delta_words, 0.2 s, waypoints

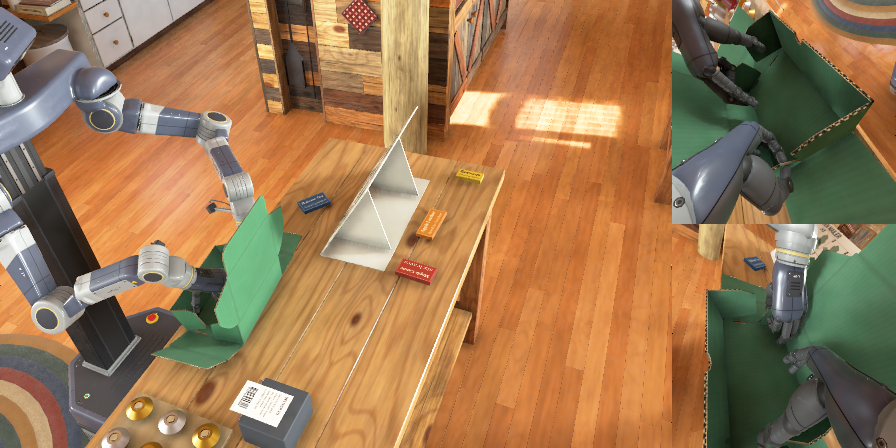R -394 1108 991, -1 100 -1, 87 1 49, 96, tips 17 -11 123, 24 106 124, 4 96 128, -10 40 66, -22 39 59. L -301 1139 1137, 32 93 17, 19 -24 95, 26, tips 18 -37 109, 19 -51 107, 4 -104 126, -13 -107 122, -25 -90 107. Base. Camera 1169, -6 66 75, 100 9 0

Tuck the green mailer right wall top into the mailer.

R left 12 up 51 near 15 tipaway 2 cw 2 tipright 1t499498500i500500500m502509498r500501501l501500501 L right 1 down 10 away 3 tipaway 2 close 15t504474478i505521485m501494500r500500500l500500500 B500500500
